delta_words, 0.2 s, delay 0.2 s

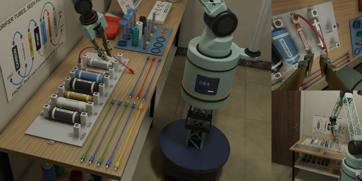R -109 932 1580, 32 92 20, 63 -37 68, 24. Base. Camera 1075, 3 59 81, 100 -5 0

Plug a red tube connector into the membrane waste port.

R right 66 down 6 away 29 tipnear 15 ccw 23 tipright 6
